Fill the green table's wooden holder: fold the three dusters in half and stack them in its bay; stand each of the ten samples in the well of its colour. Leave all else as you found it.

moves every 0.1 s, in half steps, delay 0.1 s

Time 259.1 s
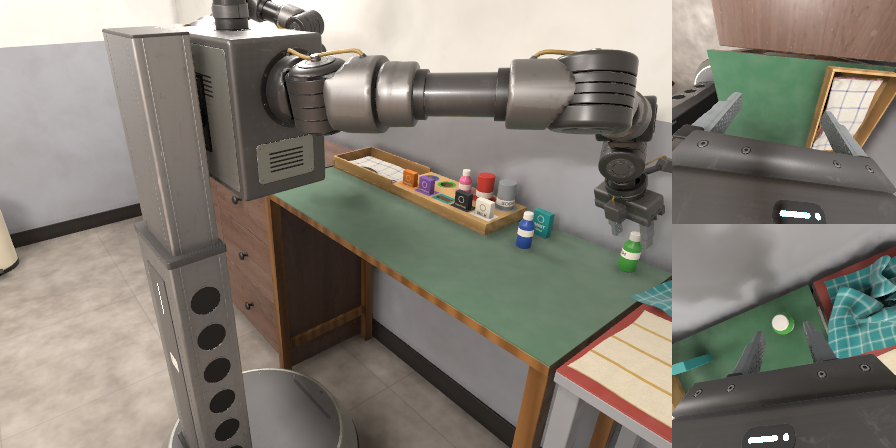C527 R651622464542589520544500410054e583535406 L481601610500600500588500547110e429508632

R518542512
R514536510
R510526507
R505514504
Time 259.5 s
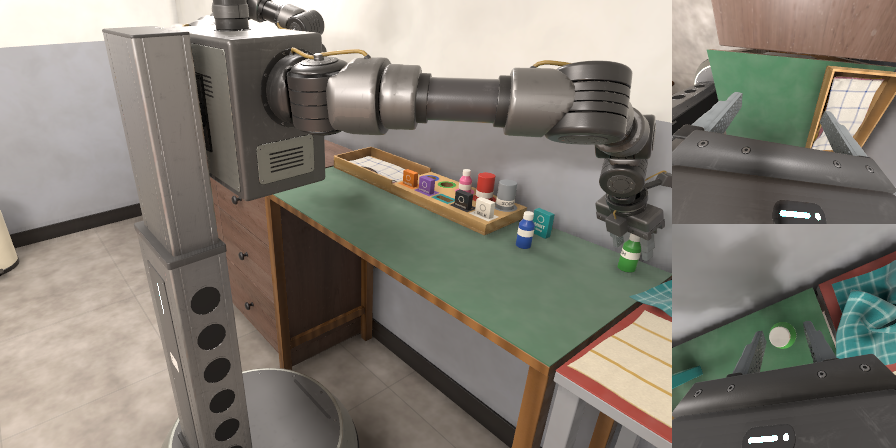C527 R654629465542588520544500410054e585540412 L481601610500600500588500547110e429508632

hold
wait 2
R499500498500500500497
hold
hold
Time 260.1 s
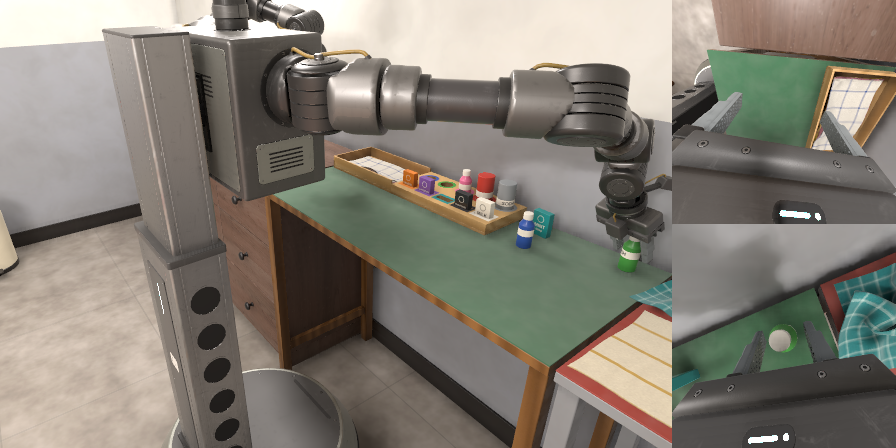C527 R654630466542588521544500410053e585541413 L481601610500600500588500547110e429508632

R500500500500500500497
hold
R500500500500500500497
hold
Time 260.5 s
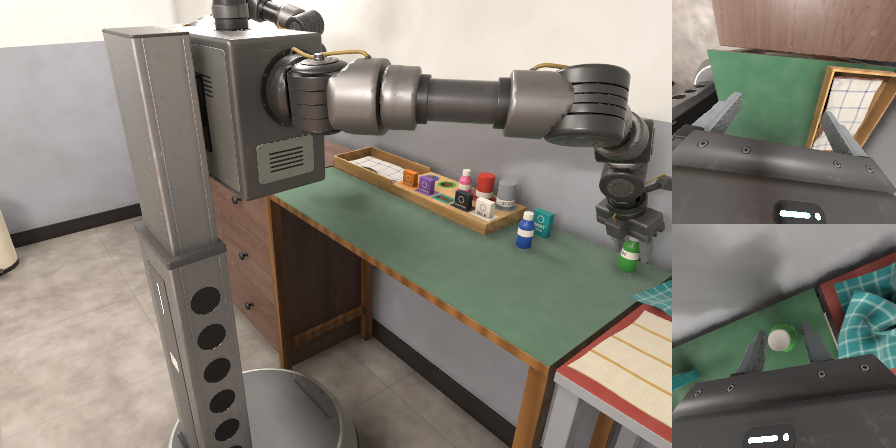C527 R654630466542588521544500410044e585541413 L481601610500600500588500547110e429508632

R500498500500500500497
hold
R500500500500500500497
R498500501
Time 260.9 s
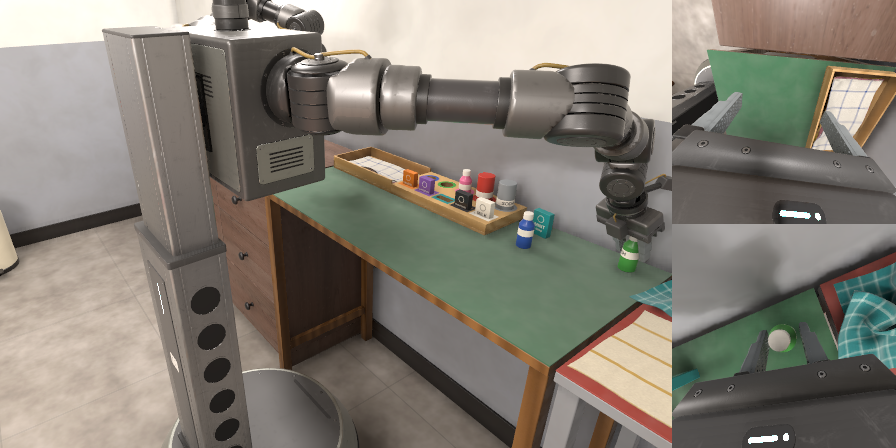C527 R654630466542588521544500410042e585541413 L481601610500600500588500547110e429508632

R498500501500500500497
hold
R500500500500500500497
hold
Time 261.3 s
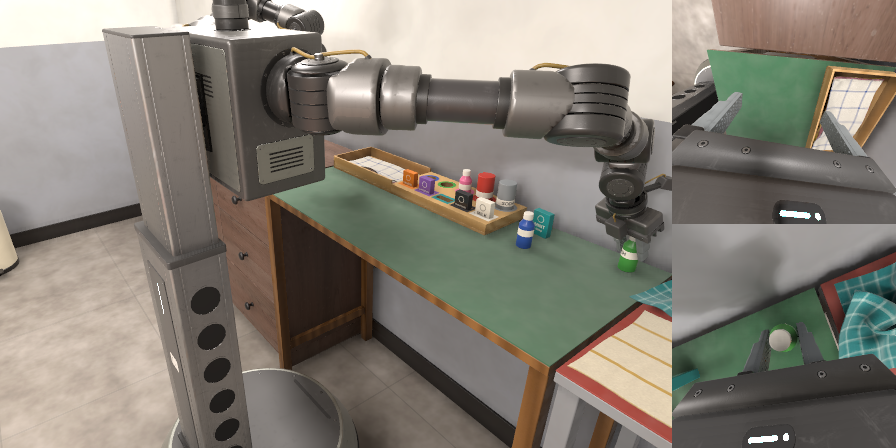C527 R654630466542588521544500410036e585541413 L481601610500600500588500547110e429508632

R500500500500500500497
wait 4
R500490500
R500478500
R500460500
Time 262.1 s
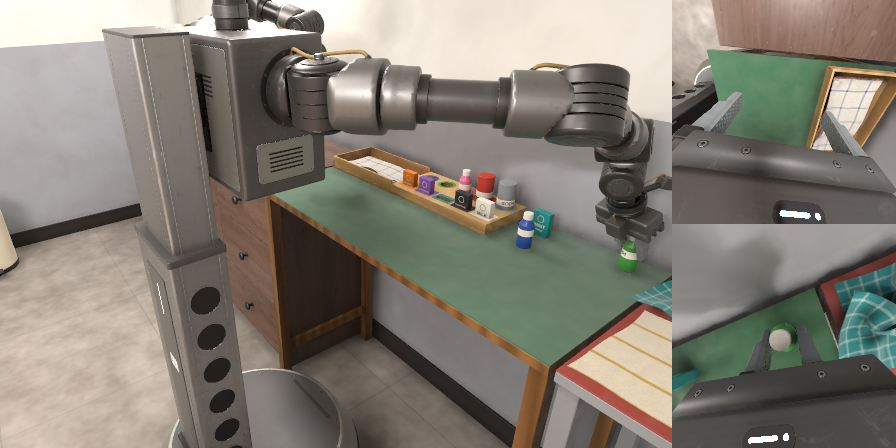C527 R654630466542588520544500410033e585541413 L481601610500600500588500547110e429508632

R500448500e497470492
R498440501e497462495
R495436503e497462495
R481432511498498501500e492468486
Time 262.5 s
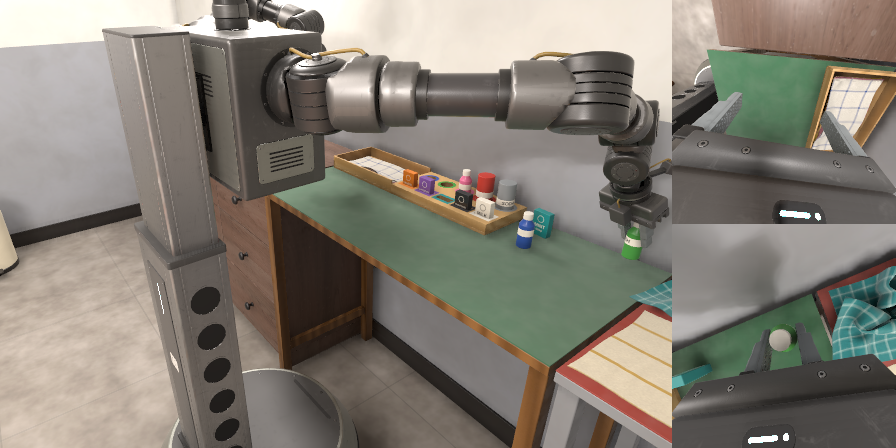C527 R654621466542588521544500410033e585536411 L481601610500600500588500547110e429508632

R465426523500496500500e492462486
R448438534500496500500e493468490
R441450545500494500500
R436468555
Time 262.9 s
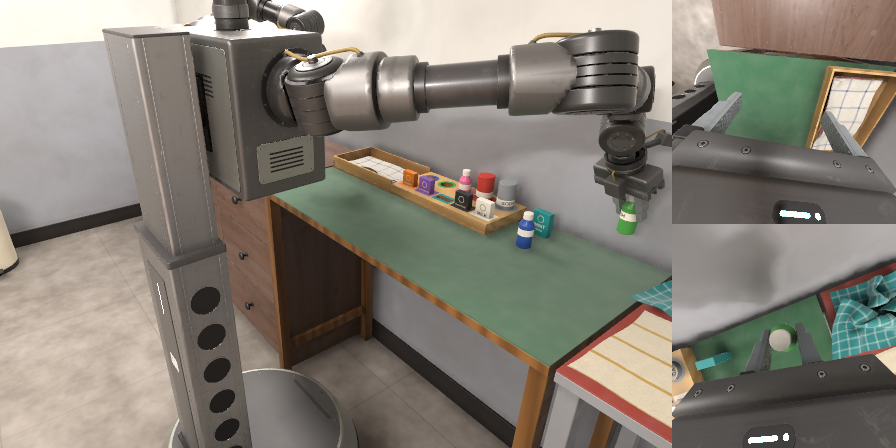C527 R649608470542588521546500411033e583529409 L481601610500600500588500547110e429508632

R435480561500494500500
R429490570
R426492575501496502500
R420492584501494502500e511478556
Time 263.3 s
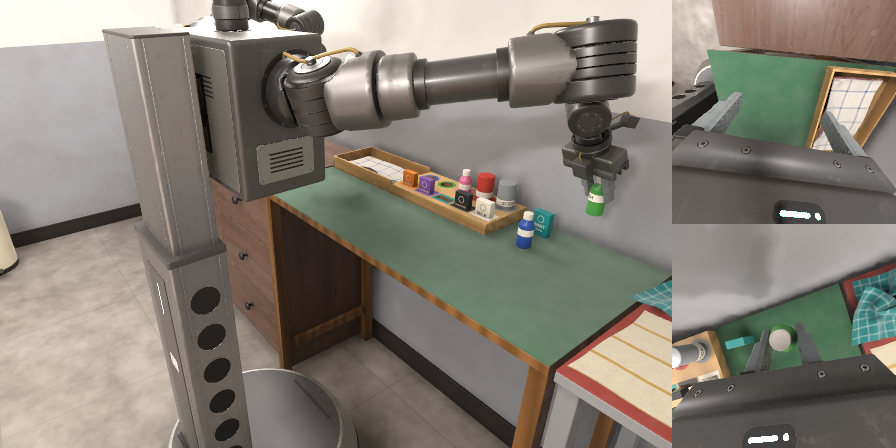C527 R636603481541588523549500413033e584526411 L481601610500600500588500547110e429508632

R418492585
R419494590498496501500
R422498590498496501500
R426498592500494500500
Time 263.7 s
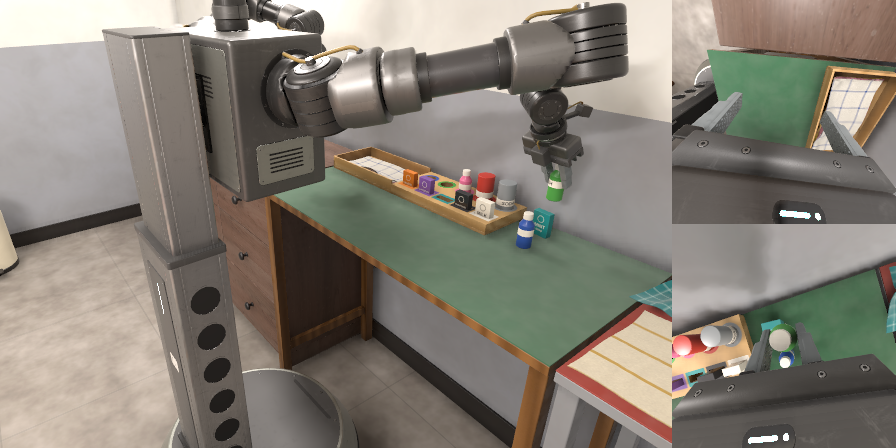C527 R621602498540588524551500414033e586522423 L481601610500600500588500547110e429508632

R432498590
R433498589500496500500e496484598
R432500590500496500500e491484602
R432500590500494500500e486486601
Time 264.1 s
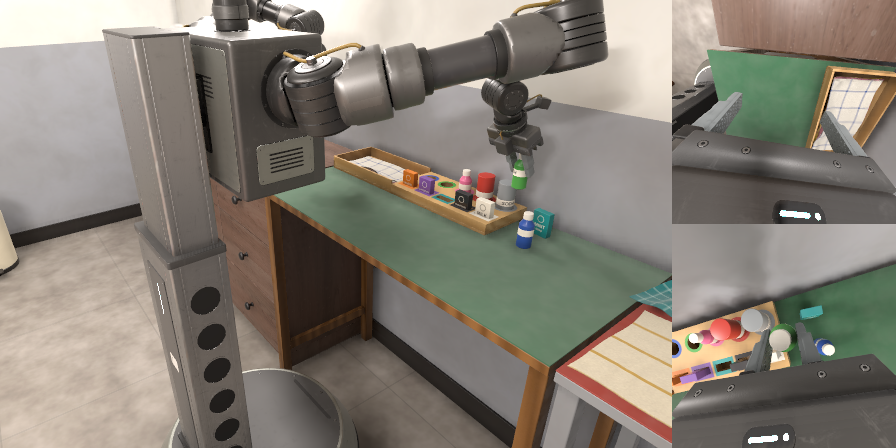C527 R607602516540588525553500416033e587520442 L481601610500600500588500547110e429508632

R432500590
R433498589501496502500
R435498588501496502500
R437498584
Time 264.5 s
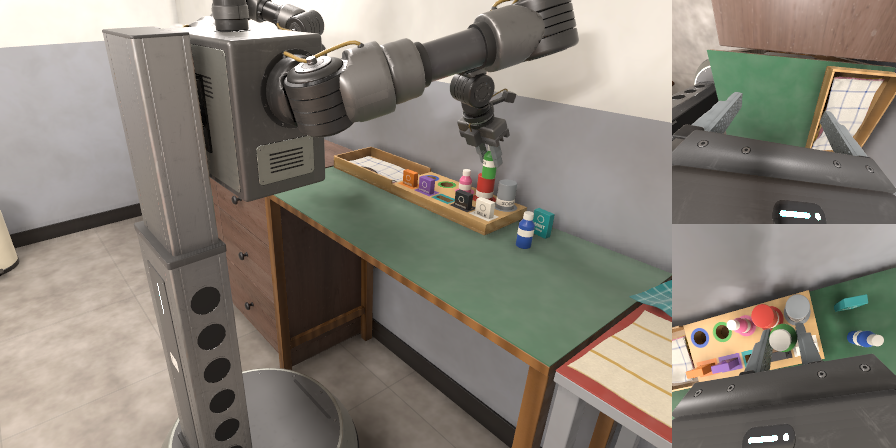C527 R594602533539588526556500417033e584518461 L481601610500600500588500547110e429508632

R440500585500498500500
R448504593500496500500
R458508599e452506595
R471512597
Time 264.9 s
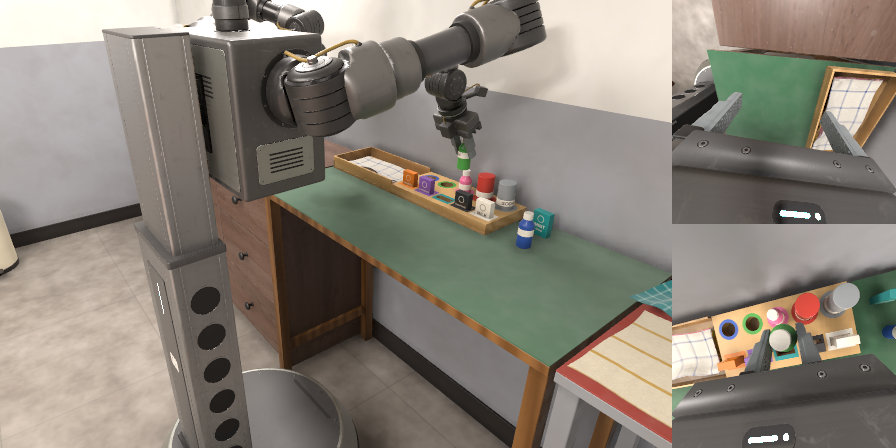C527 R583602550538589527558500418033e577519479 L481601610500600500588500547110e429508632

R481516587
R494528568502498499500
R502542548
R507552527
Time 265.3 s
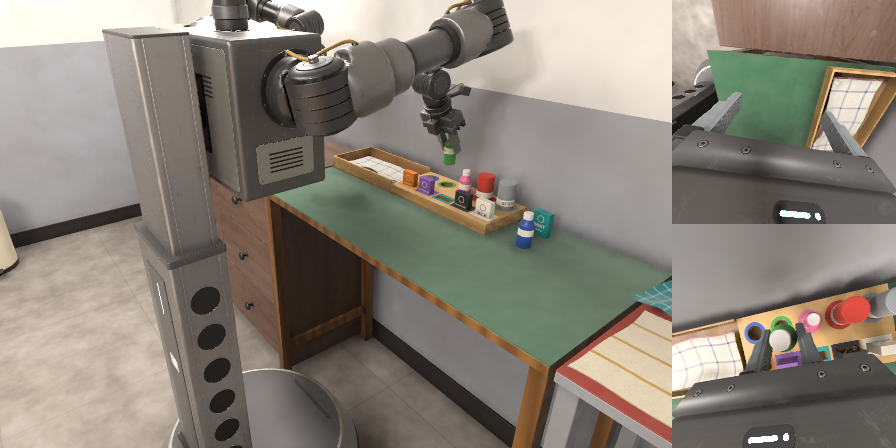C527 R579606568538589527559500419033e569522495 L481601610500600500588500547110e429508632

R505554514500500500500
R505550507
R502542503
R500532500
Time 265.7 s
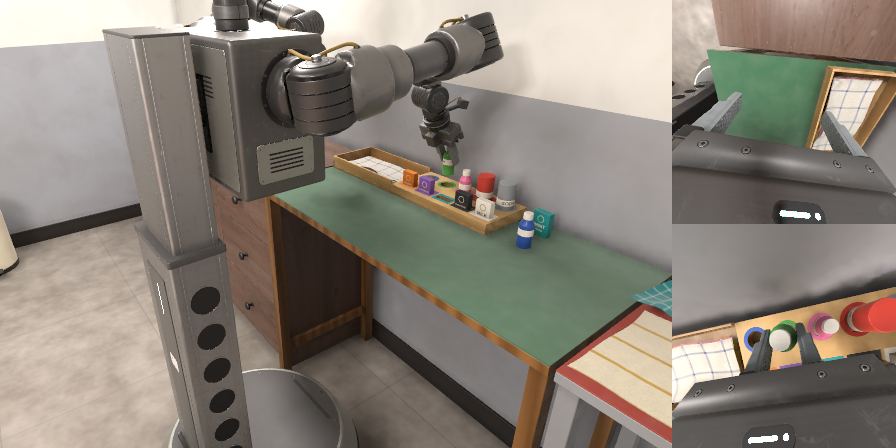C527 R580616572538589527559500419033e567530499 L481601610500600500588500547110e429508632

R500520500
R500510500
hold
hold
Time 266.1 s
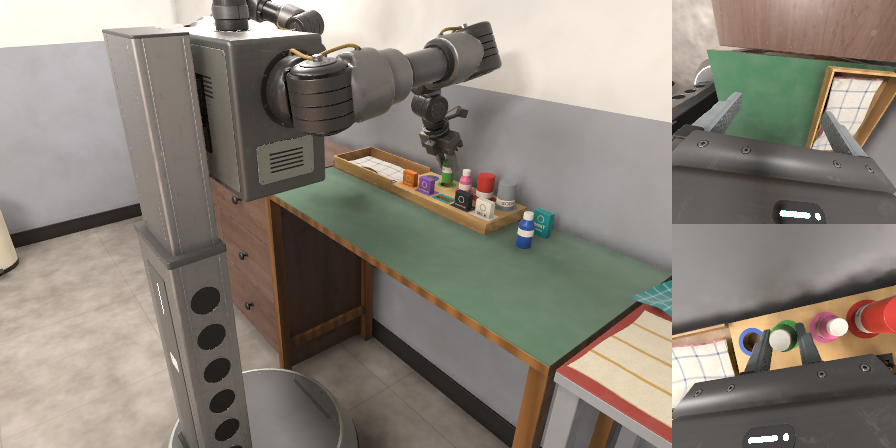C527 R580621572538589527559500419033e567533499 L481601610500600500588500547110e429508632

hold
R502502499
R502504499
R499508498
R499508498502500499500
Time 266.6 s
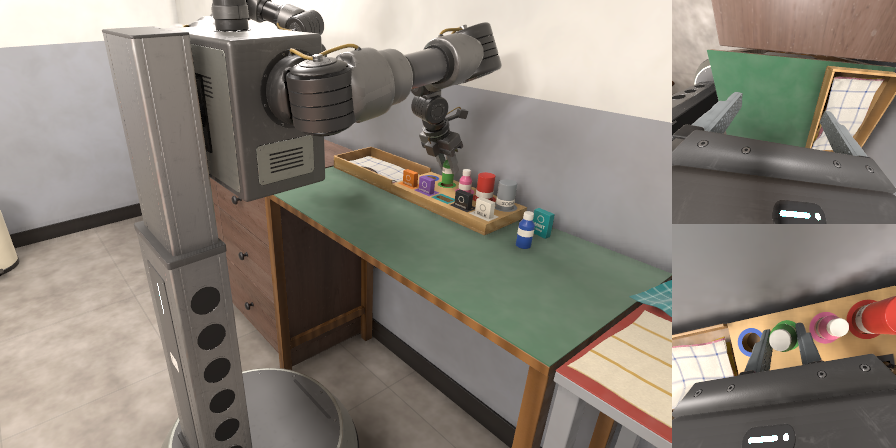C527 R580621572538588527559500419033e567534499 L481601610500600500588500547110e429508632

R499510498
R500510500
R500512500
R498512501
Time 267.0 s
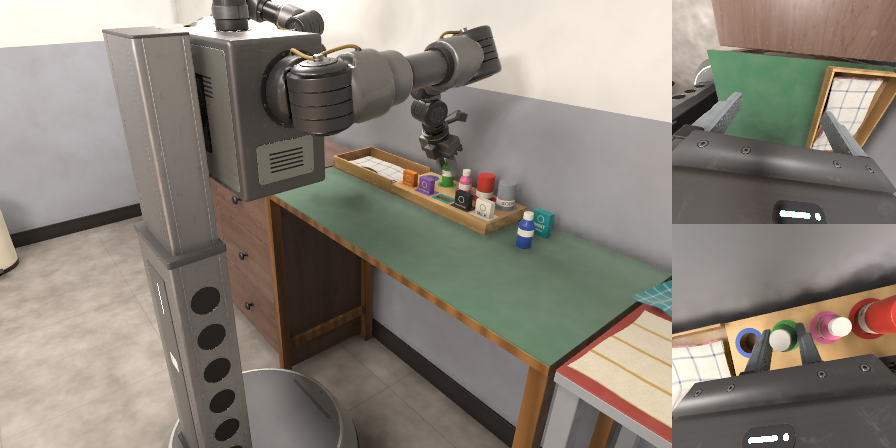C527 R580623572538588528559500419033e568535499 L481601610500600500588500547110e429508632

R500512500
R500510500
R500512500
R499512498
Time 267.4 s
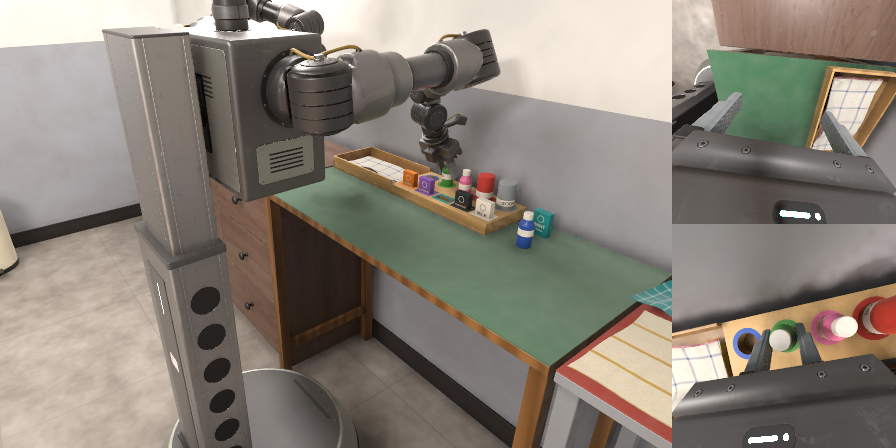C527 R580626572538588528559500419033e567537500 L481601610500600500588500547110e429508632

R499512498
R502512499
R500512500
R500512500
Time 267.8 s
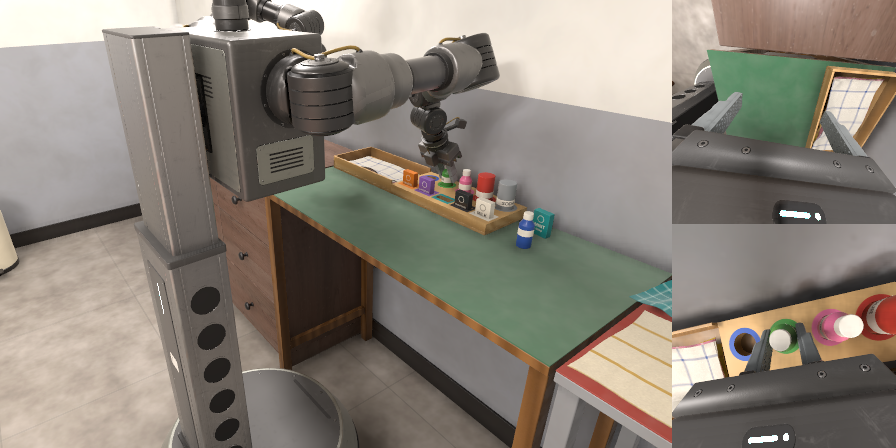C527 R580628572538588528559500419033e567538500 L481601610500600500588500547110e429508632

R500500500
hold
R500500500
hold
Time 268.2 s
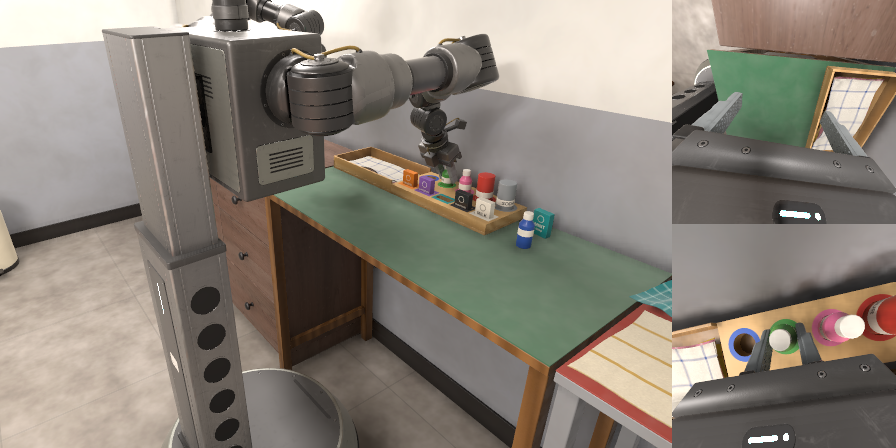C527 R580628572538588528559500419033e567539500 L481601610500600500588500547110e429508632

hold
hold
R500500500500500500510
hold
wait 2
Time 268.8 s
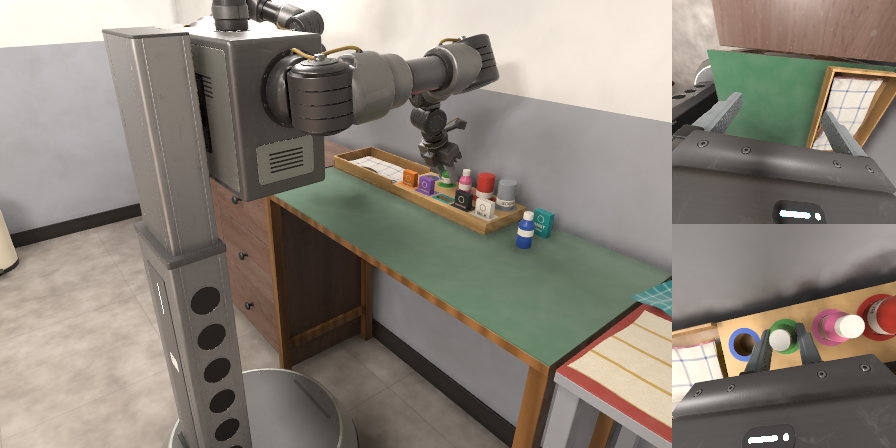C527 R580628572538588528559500419039e567539500 L481601610500600500588500547110e429508632

hold
hold
R495486496
R491472494
R487454489
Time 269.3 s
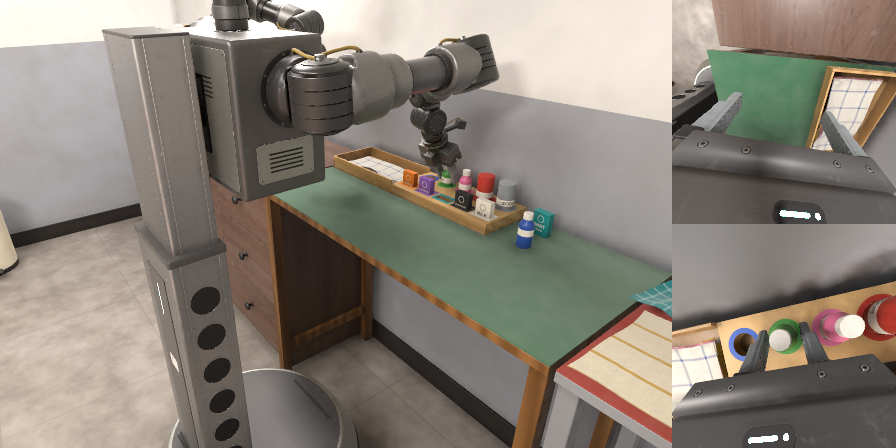C527 R580628572538588528559500419043e567539500 L481601610500600500588500547110e429508632

R482446486
R478444483
R477450482498500501512
R477458482
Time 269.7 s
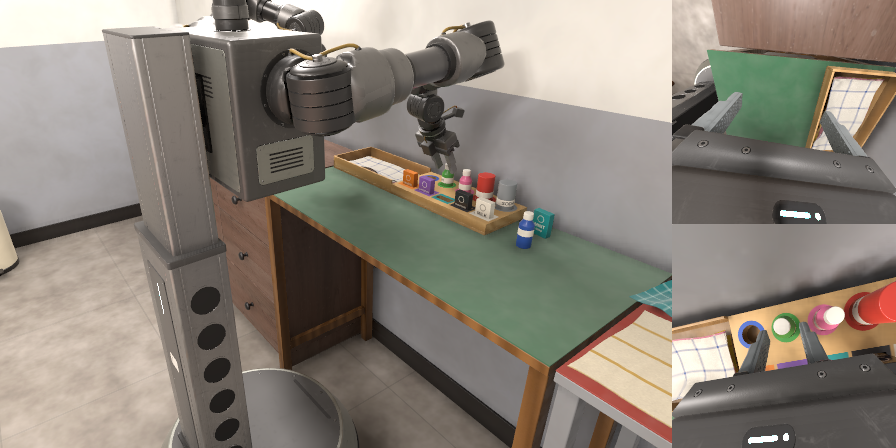C527 R576617569538588528559500419043e569530497 L481601610500600500588500547110e429508632

R479464478
R488470462
R501474440
R519478413
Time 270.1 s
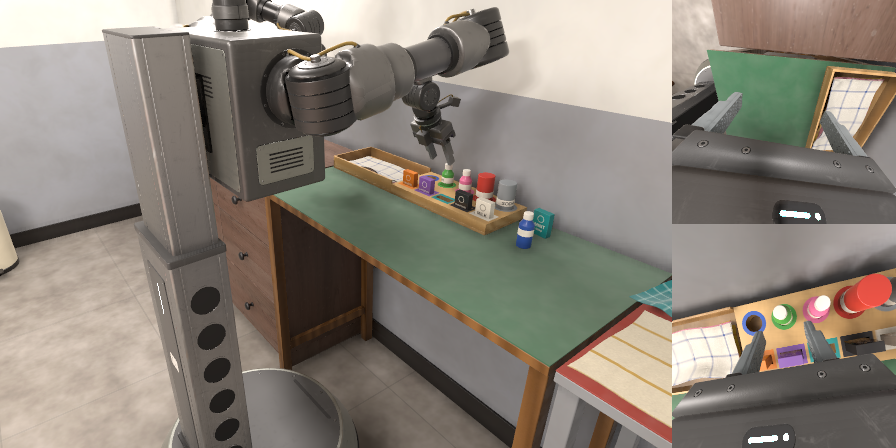C527 R573610563538588528559500419055e571525492 L481601610500600500588500547110e429508632

R529482396e546472413
R534488390
R534494390
R535498391498502501500
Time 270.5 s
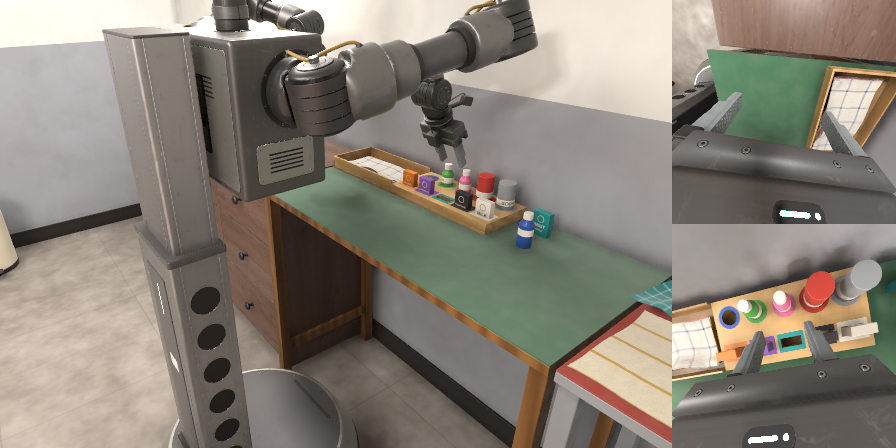C527 R577607546538588528559500419055e578521479 L481601610500600500588500547110e429508632

R534500390
R538502385
R540504383500504500500
R542506387e517508380
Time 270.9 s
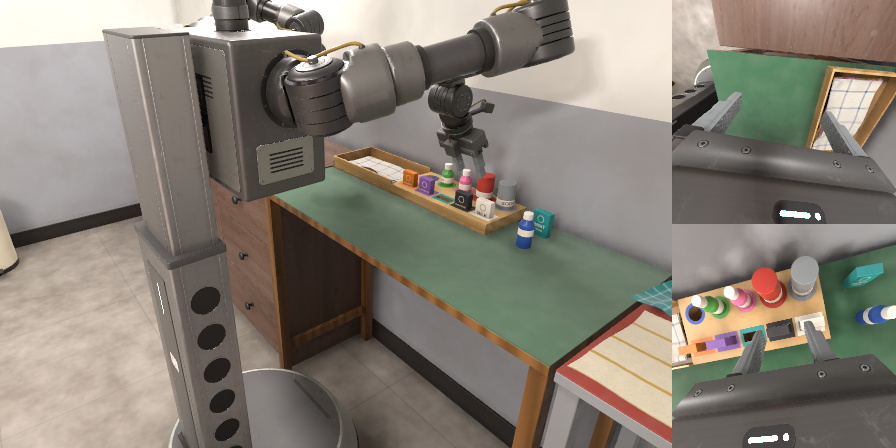C527 R584607525538588527558500419055e585521458 L481601610500600500588500547110e429508632

R543506391500504500500e509508378
R543506405
R545510414
R547518425
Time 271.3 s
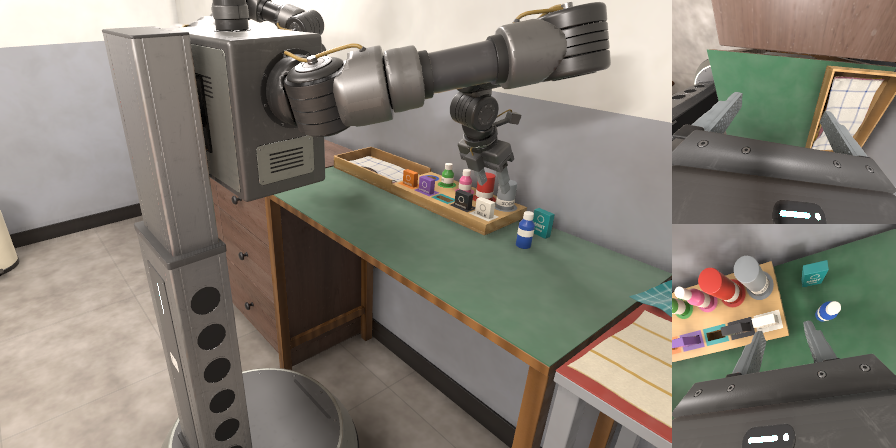C527 R592608504539588527556500417055e587523434 L481601610500600500588500547110e429508632

R547526432
R541536447
R531540464
R520542483499502498500
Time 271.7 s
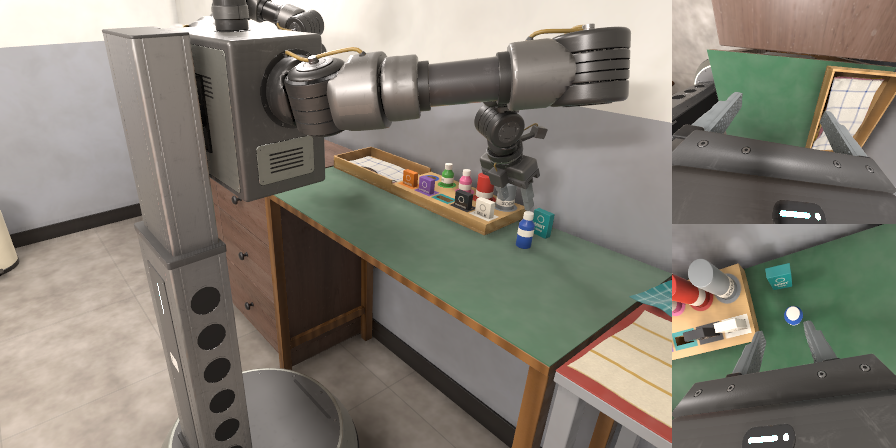C527 R600613491538588527556500417055e586530416 L481601610500600500588500547110e429508632

R513540498
R512540506e505514514
R515540511e506518515
R518540514e506520518
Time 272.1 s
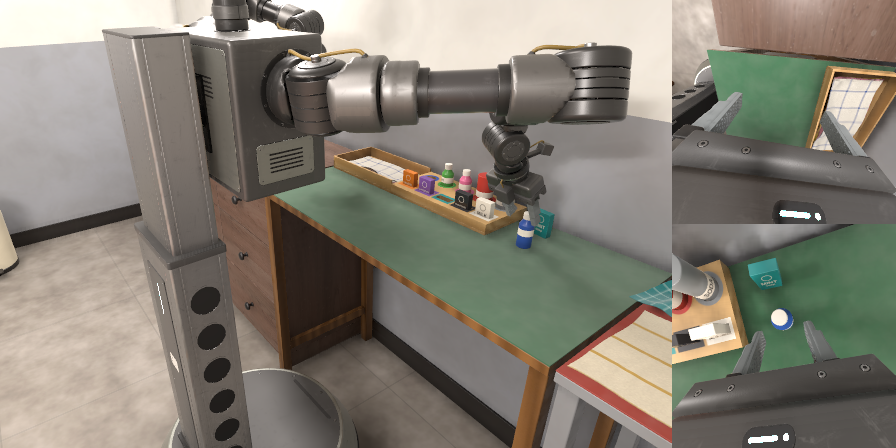C527 R604621489539588526556499417055e586535415 L481601610500600500588500547110e429508632

R520540515
R519534513
R515522511
R507512507
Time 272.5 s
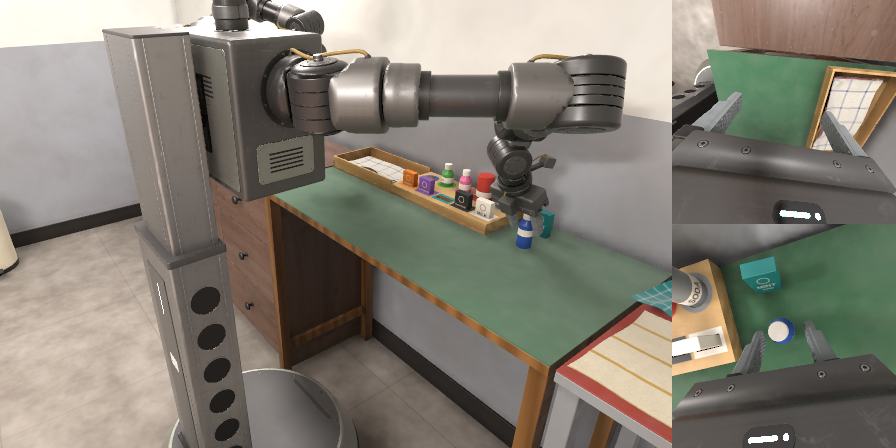C527 R608628492539588526556499417055e587539418 L481601610500600500588500547110e429508632

hold
R500500500
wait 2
R500500500500500500497
hold
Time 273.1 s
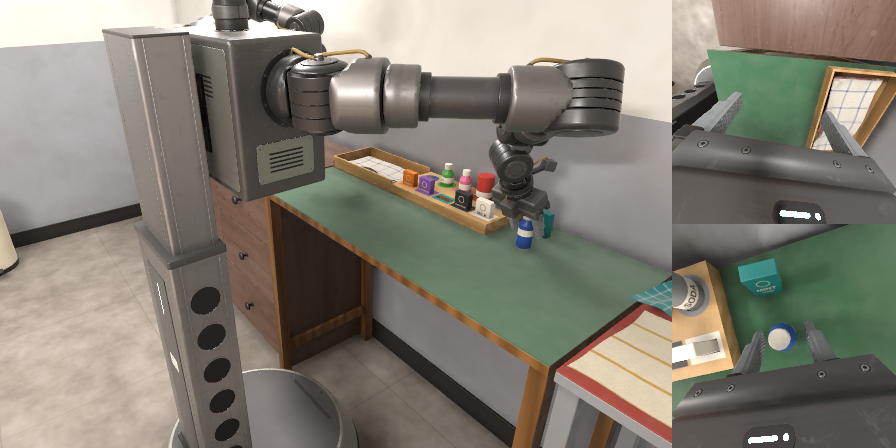C527 R609630492539588526556500417055e587540419 L481601610500600500588500547110e429508632

hold
R500500500500500500497
hold
R500500500500500500497
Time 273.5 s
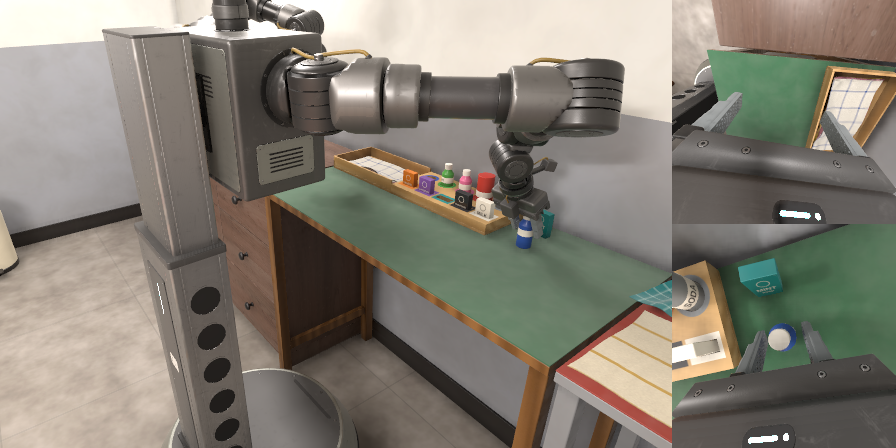C527 R609630492539588526556500417049e587540419 L481601610500600500588500547110e429508632

hold
R500500500500500500497
hold
R499498498500500500497
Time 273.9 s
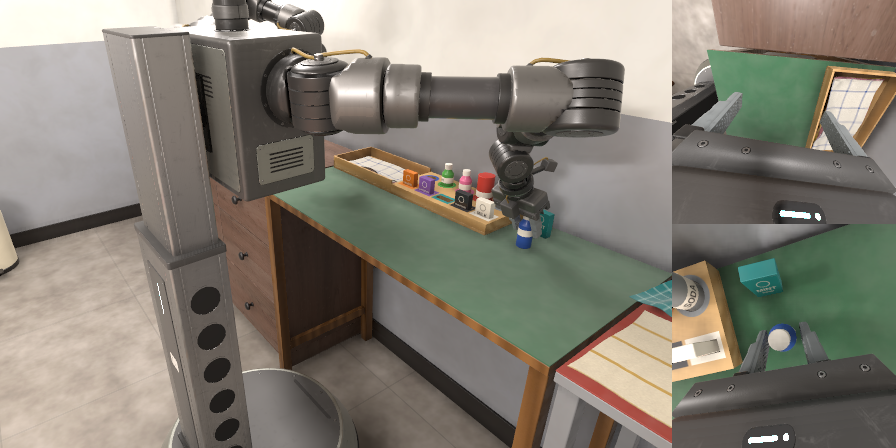C527 R609630492539588526556500417043e587540419 L481601610500600500588500547110e429508632

hold
R500498500500500500497
hold
R500500500500500500497
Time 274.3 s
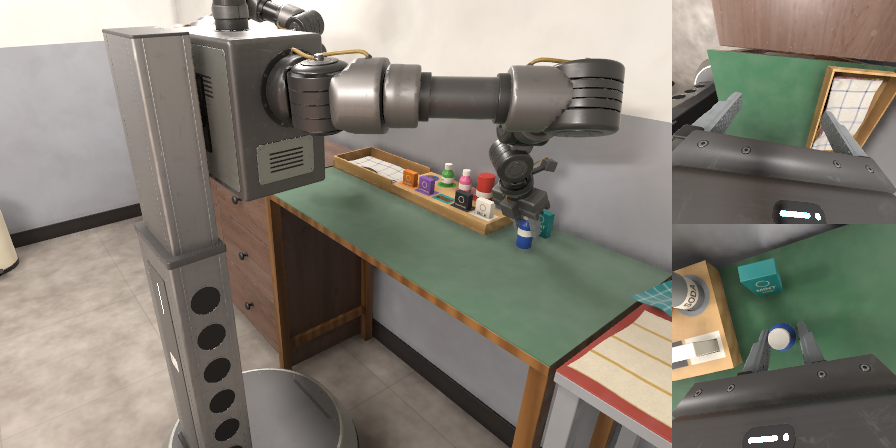C527 R609630492539588526556500417036e587540419 L481601610500600500588500547110e429508632

hold
R500500500500500500497
hold
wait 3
R500492500
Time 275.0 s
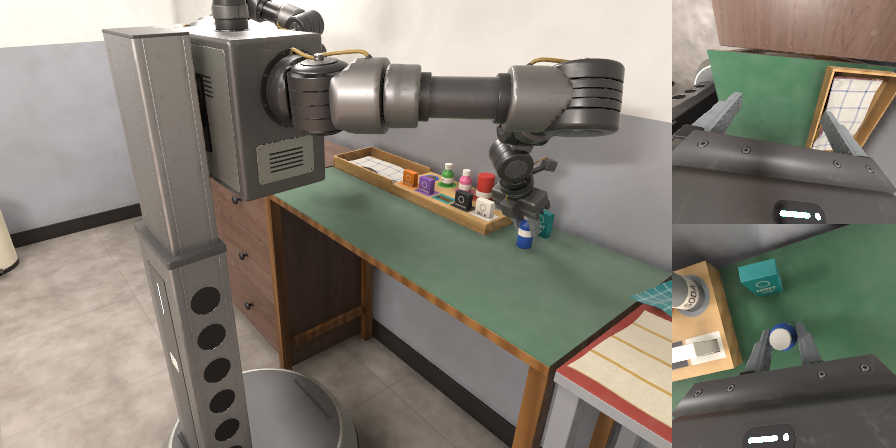C527 R609630492539588526556500417033e587540419 L481601610500600500588500547110e429508632

R500480500
R500462500
R498450501
R498440501
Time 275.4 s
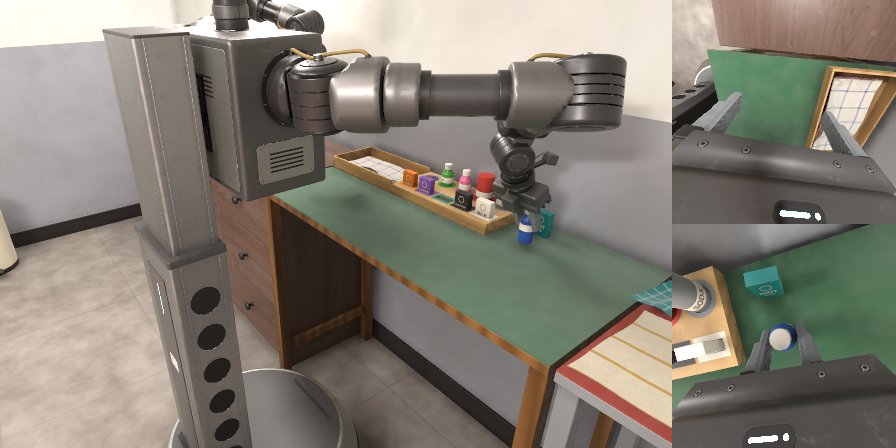C527 R609625492539588526556500417033e587538419 L481601610500600500588500547110e429508632

R498434504
R491424519
R483422534e500448532
R473440549e503452552
